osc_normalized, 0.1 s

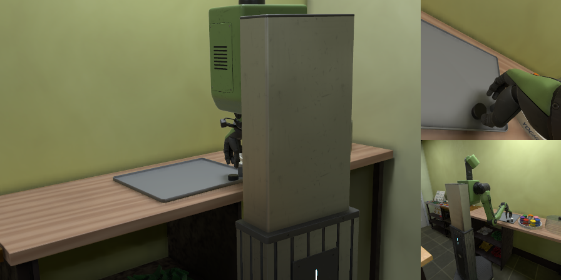R 478 -225 66, 0 0 -100, 97 -25 0, 41, tips 15 19 124, 24 74 125, 6 75 125, -10 40 66. Base. Camera -904 696 496, 84 -50 -21, -52 -85 -3

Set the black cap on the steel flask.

[0.004, 0.003, 0.002, -0.007, 0.001, 0.000, 0.16, 0.000, 0.000, 0.000, 0.000, 0.000, 0.000, 0.000, 0.000, 0.000, 0.000, 0.000, 0.000, 0.000, 0.000, 0.000]
